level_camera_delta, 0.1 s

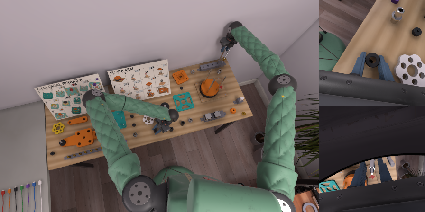R 481 1115 866, 0 100 0, 96 0 26, 28. L -33 1303 295, -55 77 -33, -50 0 86, 29. Base. Camera 1329, 0 94 35, 100 0 0

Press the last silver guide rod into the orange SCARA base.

R500521499500500500500 L500500500500500500490 B500500500
